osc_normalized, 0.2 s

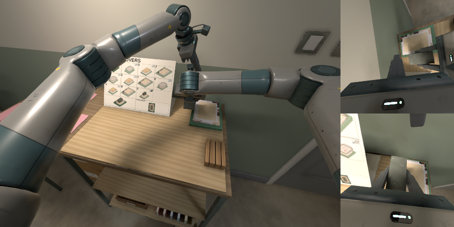R 745 -65 126, 69 -12 -71, -17 -99 0, 56. L 796 -90 260, 33 -41 -85, -89 16 -42, 0. Base. Camera 142 6 540, 75 5 -66, 6 -100 0

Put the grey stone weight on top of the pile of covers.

[0.030, -0.282, -0.001, 0.000, 0.000, 0.000, 0.29, 0.002, -0.007, -0.002, 0.000, 0.000, 0.000, 1.00, 0.000, 0.000, 0.000]
